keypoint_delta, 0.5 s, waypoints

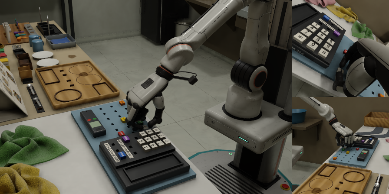R 11 635 955, 0 100 -1, -89 0 -46, 6, tips 25 47 154, 25 86 157, 9 62 105, -14 57 94, -31 56 84. Camera 655, 1 47 88, 100 -2 0

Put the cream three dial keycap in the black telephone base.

R500500500494500497505500503t500505498i501493498m500500498r500500498l501500497
